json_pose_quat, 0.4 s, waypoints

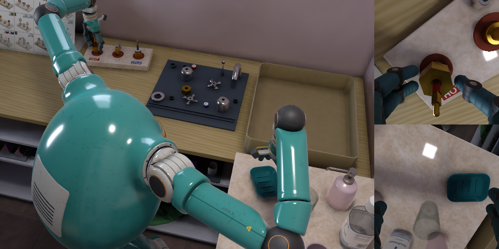R 303 -382 254, 0 1 -100, 50 87 0, 126, tips 0 -75 146, 12 74 147, -12 74 147. L 372 706 73, 0 -1 -100, 6 -100 1, 46, tips 0 32 146, 12 -31 147, -12 -31 147. Base. Camera -335 -725 1187, 46 51 -73, 75 -66 1
{"right": {"position": [0.303, -0.382, 0.254], "rotation": [0.002, -0.259, -0.966, -0.003], "gripper": 0.126, "thumb": [0.000, -0.075, 0.146], "index": [0.012, 0.074, 0.147], "middle": [-0.012, 0.074, 0.147]}, "left": {"position": [0.372, 0.706, 0.073], "rotation": [0.004, 0.999, 0.032, 0.001], "gripper": 0.046, "thumb": [0.000, 0.032, 0.146], "index": [0.012, -0.031, 0.147], "middle": [-0.012, -0.031, 0.147]}, "base": [0.000, 0.000, 0.000]}

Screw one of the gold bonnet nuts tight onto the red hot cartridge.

{"left": {"position": [0.373, 0.705, 0.072], "rotation": [0.006, 0.882, 0.471, 0.000], "gripper": 0.047, "middle": [-0.012, -0.032, 0.147]}}
